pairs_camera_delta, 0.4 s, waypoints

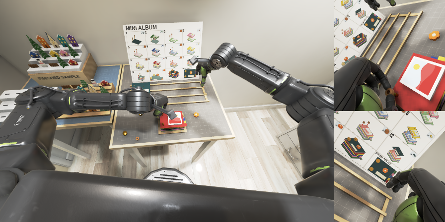R 180 -176 658, 0 55 83, -9 -83 55, 74, tips 15 2 125, 24 91 126, 6 91 125, -10 40 66, -21 39 60. L -24 8 574, 0 55 83, -44 75 -50, 3, tips 18 -34 106, 18 -58 108, 6 -45 63, -10 -42 56, -22 -41 51. Base. Head 5 57. Camera 547, 0 -55 -84

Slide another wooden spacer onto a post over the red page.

R: position x=+0 y=+0 z=+0 grip=+1 thumb thumb_x=+0 thumb_y=+1 thumb_z=+0 index index_x=+0 index_y=+0 index_z=+0 middle middle_x=+0 middle_y=-1 middle_z=+0 ring ring_x=+0 ring_y=+1 ring_z=-1 little little_x=-1 little_y=+0 little_z=-1 | L: position x=+0 y=+6 z=+10 rotation rx=+0.0 ry=+0.0 rz=+0.0 grip=-3 thumb thumb_x=+1 thumb_y=-4 thumb_z=-3 index index_x=+1 index_y=+6 index_z=-3 middle middle_x=+0 middle_y=+0 middle_z=+0 ring ring_x=+0 ring_y=+0 ring_z=+0 little little_x=+1 little_y=+1 little_z=+1 | base forward=+0 left=+0 turn_left=+0.0
